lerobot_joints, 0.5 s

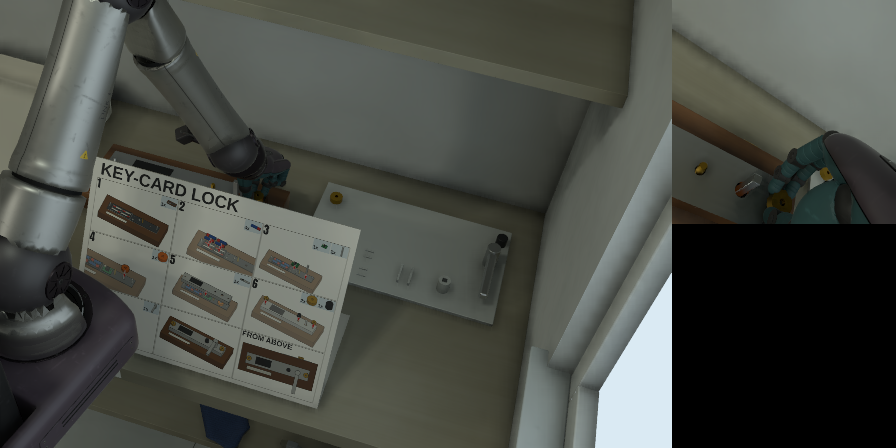R joints -4 43 -17 115 -50 -21 46, 541 -39 888, 0 0 -100, 100 7 0, 13, tips 18 32 124, 25 58 124, 6 63 125, -10 43 56, -22 41 51. Torso joints 738. Base. Camera -358 -563 1938, 63 26 -73, 46 -88 9
{"j1.pos": -4.2, "j2.pos": 42.8, "j3.pos": -16.5, "j4.pos": 114.7, "j5.pos": -50.4, "j6.pos": -21.3, "j7.pos": 45.7, "grip.pos": 14, "thumb_x.pos": 17.8, "thumb_y.pos": 32.4, "thumb_z.pos": 123.7, "index_x.pos": 24.7, "index_y.pos": 58.2, "index_z.pos": 124.5, "middle_x.pos": 5.6, "middle_y.pos": 63.3, "middle_z.pos": 124.8, "ring_x.pos": -9.8, "ring_y.pos": 42.8, "ring_z.pos": 56.2, "little_x.pos": -21.8, "little_y.pos": 41.5, "little_z.pos": 50.7, "t1.pos": 738.3, "forward.pos": 0.0, "left.pos": 0.0, "turn_left.pos": 0.0}

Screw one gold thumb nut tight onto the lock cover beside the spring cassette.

{"j1.pos": -4.0, "j2.pos": 42.8, "j3.pos": -16.4, "j4.pos": 114.6, "j5.pos": -50.6, "j6.pos": -21.3, "j7.pos": 45.7, "grip.pos": 0, "thumb_x.pos": 26.3, "thumb_y.pos": 68.8, "thumb_z.pos": 104.6, "index_x.pos": 20.2, "index_y.pos": 41.5, "index_z.pos": 116.8, "middle_x.pos": 5.0, "middle_y.pos": 44.0, "middle_z.pos": 116.0, "ring_x.pos": -10.3, "ring_y.pos": 42.4, "ring_z.pos": 55.7, "little_x.pos": -21.2, "little_y.pos": 40.8, "little_z.pos": 51.3, "t1.pos": 738.3, "forward.pos": 0.0, "left.pos": 0.0, "turn_left.pos": 0.0}
